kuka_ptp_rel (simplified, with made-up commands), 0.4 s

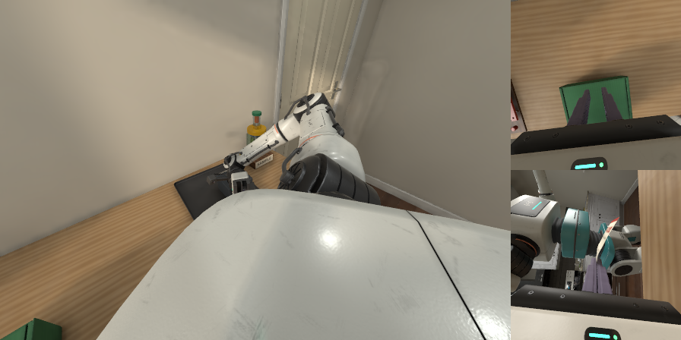R joints 30 92 -70 99 -27 98 -43, 166 -313 155, -48 86 -19, 10 -16 -98, 0. L joints 104 7 -113 53 -67 75 7, 616 53 182, 11 -8 -99, -57 -82 0, 28. Torso joints 395. Base. Head -75 38. Camera 93 -84 557, 20 -76 -62, -97 -26 0

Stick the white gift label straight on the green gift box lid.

R: PTP_REL {A1 0.06, A2 -0.19, A3 0.07, A4 -0.20, A5 0.01, A6 0.13, A7 0.15}
R: GRIP(0.4)
L: PTP_REL {A1 -0.13, A2 -0.27, A3 0.02, A4 -0.50, A5 0.04, A6 0.14, A7 -0.19}
SET_base({forward -1.5, left 0.1, turn_left 0.12})
